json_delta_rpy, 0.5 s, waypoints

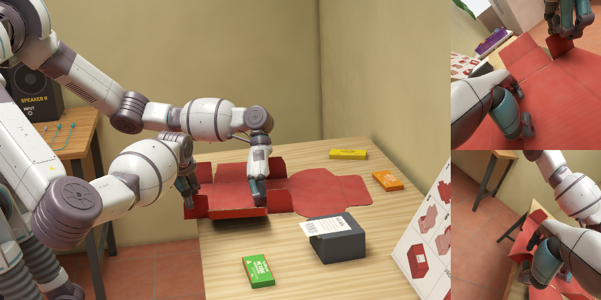R 492 46 51, 18 1 -98, 3 100 2, 14, tips 24 34 133, 26 82 135, 9 54 92. L 685 134 0, 0 -1 -100, 3 100 -1, 23, tips 24 -29 131, 25 -89 133, 9 -54 88. Base. Camera 641 -1610 823, -2 94 -35, 100 -1 -8

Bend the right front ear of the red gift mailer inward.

{"right": {"position": {"x": 1.3, "y": 0.4, "z": -0.9}, "rotation": {"roll": 0.0, "pitch": 0.1, "yaw": 0.0}, "grip": 0.05, "thumb": {"thumb_x": 0.0, "thumb_y": 3.8, "thumb_z": -0.1}, "index": {"index_x": 1.3, "index_y": -7.9, "index_z": 0.0}, "middle": {"middle_x": 0.0, "middle_y": 0.0, "middle_z": 0.1}}, "left": {"position": {"x": -2.6, "y": 3.0, "z": -12.8}, "rotation": {"roll": 0.3, "pitch": 0.4, "yaw": 0.3}, "grip": 0.21, "thumb": {"thumb_x": 0.0, "thumb_y": 1.3, "thumb_z": 1.9}, "index": {"index_x": 0.0, "index_y": -0.2, "index_z": 2.0}, "middle": {"middle_x": 0.0, "middle_y": 0.0, "middle_z": -0.8}}}
